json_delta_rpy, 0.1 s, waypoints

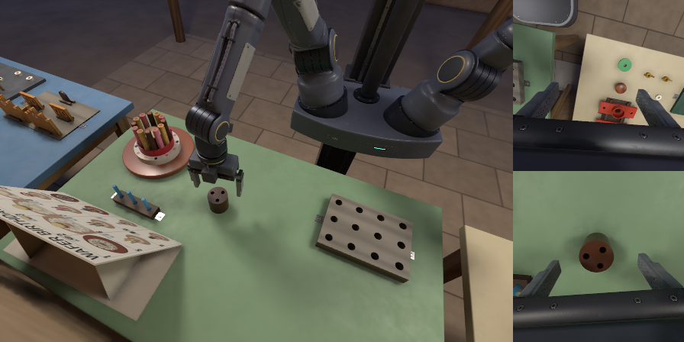R 459 -366 94, 0 0 -100, -5 100 0, 110. L 330 438 265, 0 0 -100, 0 100 0, 110. Base. Camera 813 -169 659, -61 -16 -78, -28 96 3

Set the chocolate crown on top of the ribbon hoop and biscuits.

{"right": {"position": {"x": 2.4, "y": -1.2, "z": -8.2}, "rotation": {"roll": -0.2, "pitch": -0.1, "yaw": -0.2}, "grip": 0.75}, "left": {"position": {"x": 0.0, "y": -0.4, "z": 0.1}, "rotation": {"roll": 0.0, "pitch": -0.1, "yaw": 0.0}}, "base": {"forward": 0.7, "left": 0.2, "turn_left": 0.0}}
